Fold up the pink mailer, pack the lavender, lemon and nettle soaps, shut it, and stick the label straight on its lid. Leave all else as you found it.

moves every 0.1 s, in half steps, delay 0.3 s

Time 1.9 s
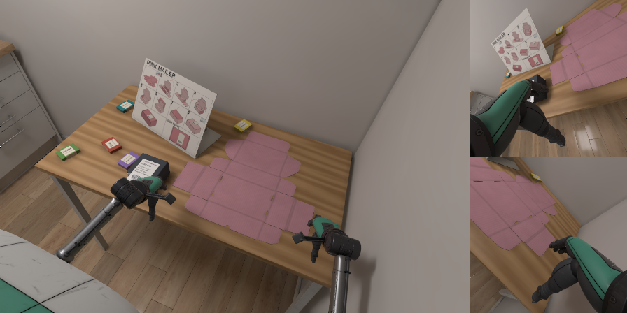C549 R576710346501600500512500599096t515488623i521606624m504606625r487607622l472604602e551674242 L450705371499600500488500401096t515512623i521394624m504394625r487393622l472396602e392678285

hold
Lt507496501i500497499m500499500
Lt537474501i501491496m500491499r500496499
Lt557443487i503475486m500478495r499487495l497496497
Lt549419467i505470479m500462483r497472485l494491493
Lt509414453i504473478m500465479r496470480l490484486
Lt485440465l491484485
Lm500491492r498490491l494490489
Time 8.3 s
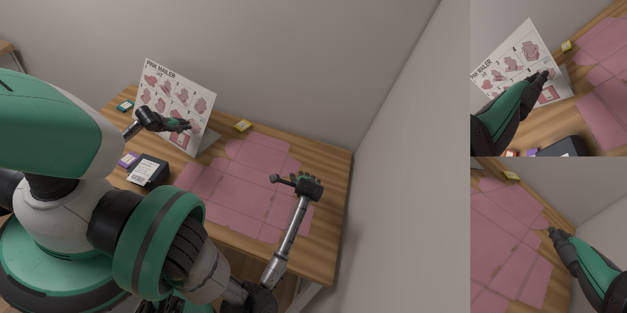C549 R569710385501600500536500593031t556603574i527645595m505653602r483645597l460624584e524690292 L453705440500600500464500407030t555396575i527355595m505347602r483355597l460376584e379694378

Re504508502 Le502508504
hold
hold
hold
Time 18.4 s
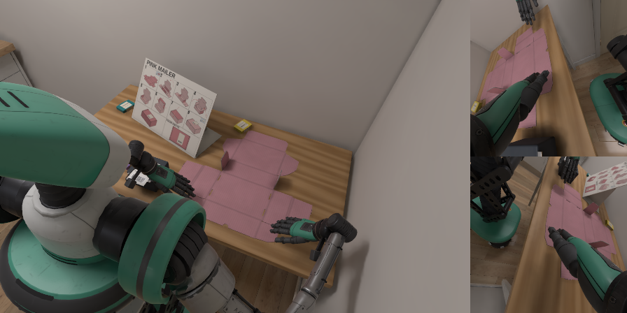C549 R566723347513599489424517563030t556603574i527643597m504654602r483645597l460624584e532680272 L450726392484599501401484506029t555396575i527357597m505346602r483355597l460376584e352677395

R430502530481500477500 L559492477503500520500
R438516529477500473500 L559496479503500526500
R449528525477500473500 L559504479502500528500
R469522516487500483500 L555518481502500528500
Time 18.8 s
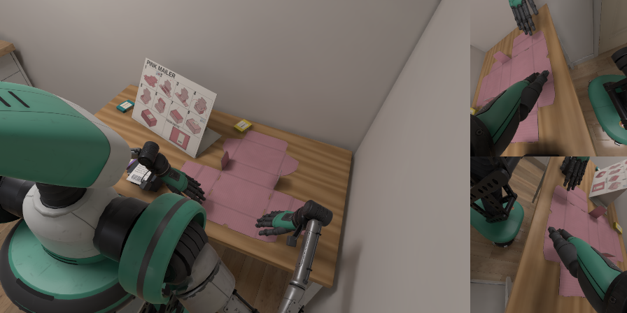C549 R552722352524595480427532560030t556603574i527643597m504654602r483645597l460624584e533679273 L461725387475597501403475506029t555396575i527357597m505346602r483355597l460376584e370681398

R488504505 L545526484502500528500
R506472494509500513500 L527518491501500518500
R519444487521500525500 L508502496
R531434482523500527500e482506471 L490472501499502484500
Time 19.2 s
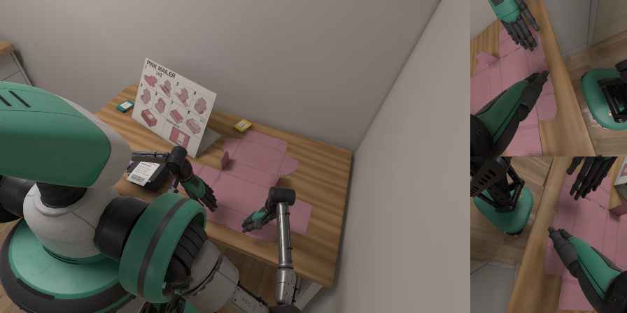C549 R544726356539586467434551555030t556603574i527643597m504654602r483645597l460624584e537678278 L473727384455589503411455505029t555396575i527357597m505346602r483355597l460376584e393680398

R539442480519500523500 L478444505498502468500
R529464488511500513500 L461436510498500466500
R512486495504500504500 L453444515498500472500e411490513
L467466512499500482500
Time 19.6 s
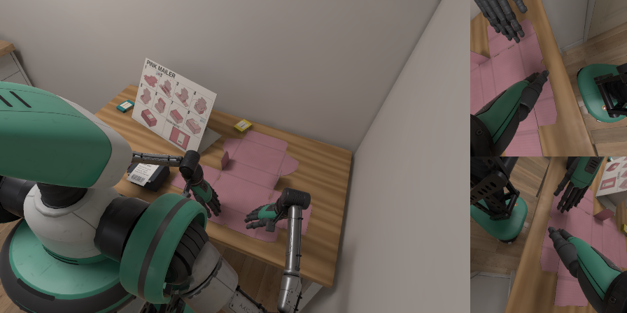C549 R548716354525595480427532560030t556603574i527643597m504654602r483645597l460624584e534679273 L474724383457590503410456506029t555396575i527357597m505346602r483355597l460376584e389680399

L488486505
hold
hold
R543510486492500492500 L459506518499500510500
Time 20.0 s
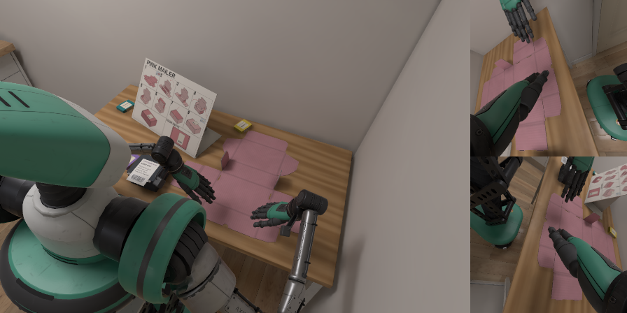C549 R550713353521596483426527561030t556603574i527643597m504654602r483645597l460624584e533679273 L467715385473596502404473507029t555396575i527357597m505346602r483355597l460376584e376679400

R586518473487500483500 L416514535501498518500
R602524468485500481500 L397518544501498522500
R598530469485500481500 L400520543501500522500
R573554476489498485500 L412538537501500520500
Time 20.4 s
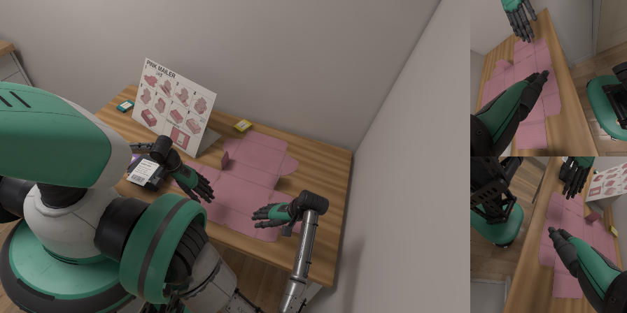C549 R557714350525595479427532560030t556603574i527643597m504654602r483645597l460624584e536676273 L461716388469595502405469506029t555396575i527357597m505346602r483355597l460376584e370677401

R545572484492498492500 L432558528501500516500
R520560493496500496500 L463560516
R506534498 L488548505
R500522500 L498536502
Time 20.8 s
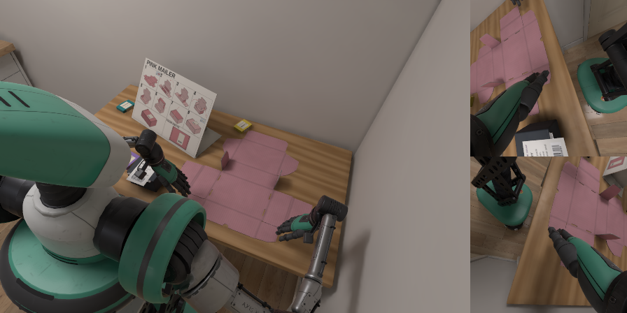C549 R575723344535589471431545556030t556603574i527643597m504654602r483645597l460624584e539673274 L441723396455590502411455505029t555396575i527357597m505346602r483355597l460376584e357675399

R498518500m500500499 L500526500
R498516500 L502514500
R498514500m499499501 L500512500
Lm500501501
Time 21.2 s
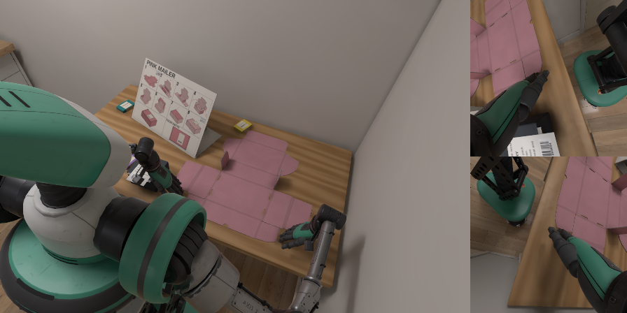C549 R577730344536589471431546556030t556603574i527643597m505655601r483645597l460624584e538674275 L438732397454589503411454506030t555396575i527357597m505346601r483355597l460376584e355676397

Rm500498502
hold
R498506500m499498503 L500506500
R496502500 L502502498m499501501
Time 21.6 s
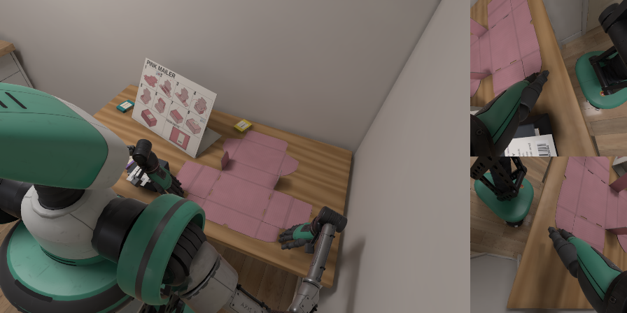C549 R577731344535590472431544557030t556603574i527643597m505654601r483645597l460624584e538675275 L438733397456590503410456505029t555396575i527357597m505346602r483355597l460376584e354676397

R490500503m499498503 L510502497
R484502505m499499501 L518502493
R480504507 L521502491
R480504507498498500500m501501499 L519502491500500504500
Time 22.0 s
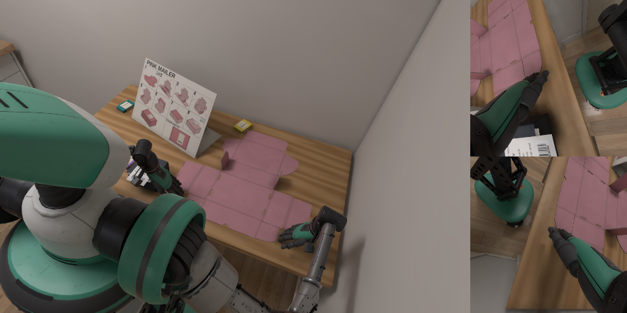C549 R576730344535589472431545557029t556603574i527643597m504652604r483645597l460624584e538675275 L438732397456590503410456505029t555396575i527357597m504347602r483355597l460376584e355677397

R486498503505498510500 L510498495499500490500m502499499
R494492500515500521500m503504496 L502492496495502476500m503495495
R492486500522500529500m504506495 L504486494496502466500m504493494
R482484501522498529500m504507493 L513484489498502464500
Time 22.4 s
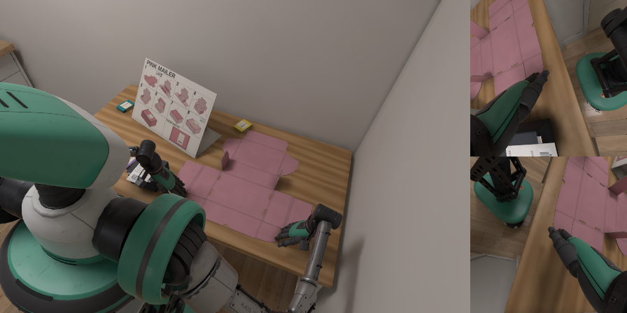C549 R573730345532591474430542558026t556603574i527643597m501646610r483645597l460624584e537676274 L441732396459591503409459504026t555396575i527357597m501353609r483355597l460376584e356677397

R472480506517498523500m505510490 L521482485498502470500m505491491
R465476512509498515500m506514485 L531476486497502482500m506488487
R461478516502498504500m505510488 L533474488m504492490
R455482518498498498500m504510487 L539474486500502502500m502492490
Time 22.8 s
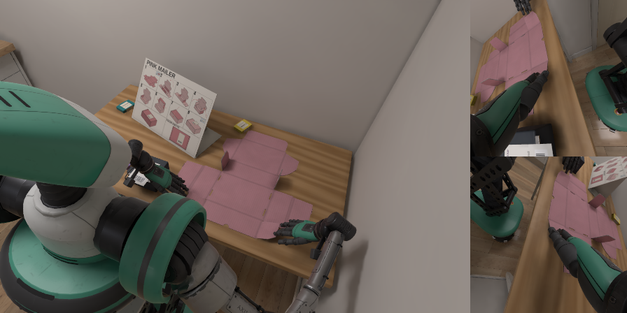C549 R569727346515598488425519563027t556603574i527644596m503646610r483645597l460624584e534679273 L444729394481598501402481505027t555396575i527357597m504351607r483355597l460376584e346676392

R443490523494498494500i498497504m504509488 L545486482502502506500m500493490e557512521
R430496526489498487500m505510487 L553498479501500510500m499494492e571516520
R424500530483500481500i497495506m504510486 L557498477501500516500e587516519
R426506530479500475500i497494508m504510486 L559494477501500520500e601510518
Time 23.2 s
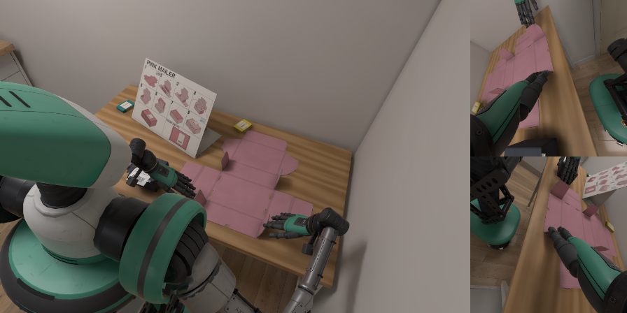C549 R560723350515598488424519562030t556603574i529648590m504649607r483645597l460624584e533680272 L452725391482598501402482506031t555396575i527356597m507344599r483355597l460376584e354678395

R432526528474498471500i496491513m504510486 L561498481501500524500m499499497
R447536525474498469500i496489515m501506490 L561506481502500528500m499501500
R471522516485498479500i500497504 L555518483502500530500m499503503
R492502504496500494500i501500500m498503495 L545526486502500528500m499502502
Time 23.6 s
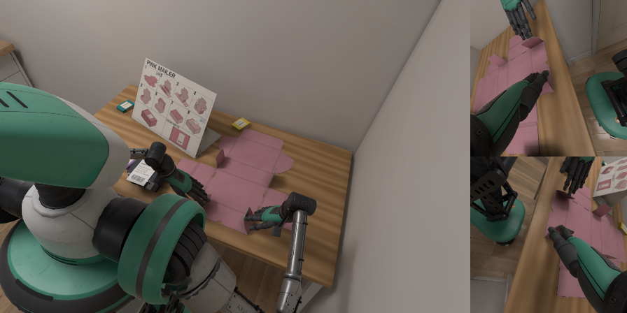C549 R545724356530592474429540558032t556603574i526645594m507657598r483645597l460624584e535678275 L464724386468595501405468506032t555396575i527357597m506341595r483355597l460376584e374681399

R506470492509500513500i501502498 L525518489501500518500
R521442487519500523500m497502495 L504500496500500502500m500499498
R545432486521500525500m498502496 L488470501499500482500m500499498
R571436490517500521500m499499501 L474444507500500468500
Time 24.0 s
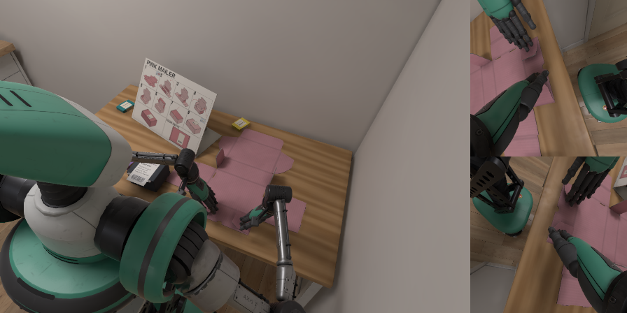C549 R543724357535589471431546556032t556603574i526643598m506658597r483645597l460624584e537678278 L473728384450586503414450505029t555396575i527357597m504347603r483355597l460375583e394680398

R592450505m500499502 L455434524498502468500
R603466522500498500500 L440436543497502474500
R608474532496496494500m500501499 L434452566499502488500
R608476532494498492500m500499501e543460562 L437466585500502502500
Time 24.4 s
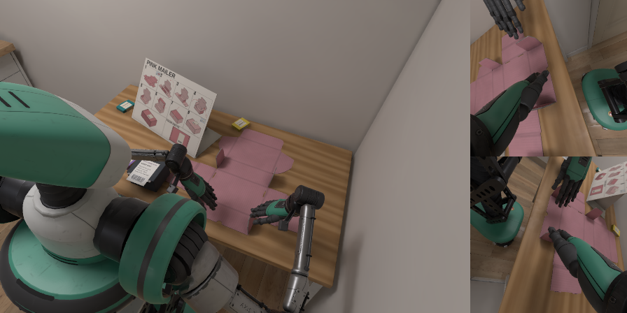C549 R555711356522596482425528560031t556603574i526644597m505655600r483645597l460624584e539675276 L468719386466594502406466506028t555396575i527357597m504349605r483355597l460375583e381679400

R606478534493498490500e534468574 L439472593500502508500
R606484540491500487500m500499501 L441474595500502508500
R604494548487502481500m500498502 L445478597499502510500
R595502555485502477500 L448486599501500514500
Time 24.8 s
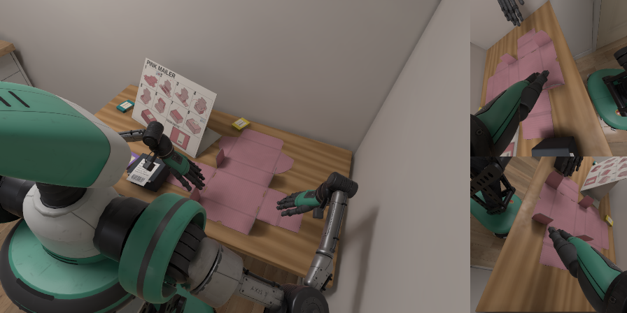C549 R579706362526594478426534558031t556603574i526644597m505655600r483645597l460624584e548667290 L455711402469595502405469507028t555396575i527357597m504349605r483355597l460375583e365674402

R579504554485500477500 L456494604503498520500
R562504545487500479500 L464502602503498524500
R535504526491500485500 L473506589501498524500
R511502511 L480506569501498520500
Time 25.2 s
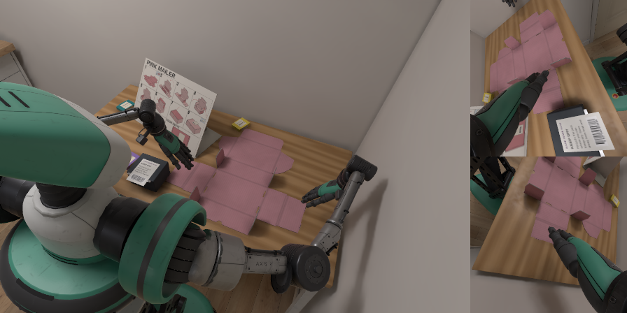C549 R599705372537587468432549555030t556603574i526644597m505653602r483645597l460624584e550662313 L443707424460592503409460507028t555396575i527357597m504349605r483355597l460375583e362667405

L488502537503498512500
L495500512
hold
hold
